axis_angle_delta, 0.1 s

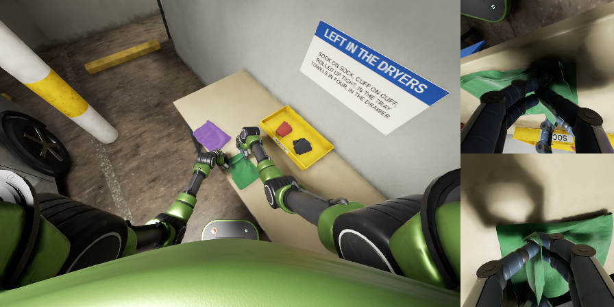R 552 -89 855, -27 -13 -95, -76 -58 29, 0, tips 0 -5 145, 12 5 146, -12 6 147. L 492 8 858, -2 -51 -86, 99 12 -10, 0, tips 0 11 146, 12 -5 147, -12 -4 147. Base. Head 0 63. Camera 97 0 1784, 45 0 -89, 0 -100 0

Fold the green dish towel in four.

right position: 0.1 -0.2 -0.3; rotation: -0.50 -0.81 0.31 0.2; thumb: 0.0 2.2 -1.3; index: 0.0 -1.6 -0.8; middle: 0.0 -2.0 -1.0
left position: 0.0 0.1 -0.3; rotation: 0.69 0.70 -0.16 0.3; thumb: 0.0 -2.6 -1.4; index: 0.0 1.9 -1.0; middle: 0.0 1.9 -1.0
base: 0.0 0.0 0.0
head: 0.1 0.0
